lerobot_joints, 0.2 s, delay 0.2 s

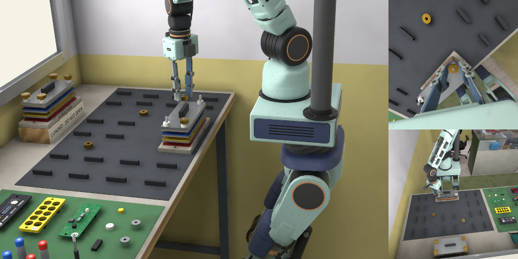R joints -44 28 -69 131 39 45 160, 364 -91 108, 0 0 -100, -52 -85 0, 34. Torso joints 393. Base. Camera -194 1584 776, 27 -87 -41, -96 -28 -5
{"j1.pos": -44.0, "j2.pos": 28.1, "j3.pos": -68.6, "j4.pos": 131.3, "j5.pos": 38.9, "j6.pos": 44.6, "j7.pos": 159.7, "grip.pos": 25, "t1.pos": 393.4, "forward.pos": 0.0, "left.pos": 0.0, "turn_left.pos": 0.0}

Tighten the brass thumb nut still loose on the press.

{"j1.pos": -44.6, "j2.pos": 26.9, "j3.pos": -68.6, "j4.pos": 131.2, "j5.pos": 36.6, "j6.pos": 44.2, "j7.pos": 156.2, "grip.pos": 27, "t1.pos": 393.4, "forward.pos": 0.2, "left.pos": -0.1, "turn_left.pos": 0.0}
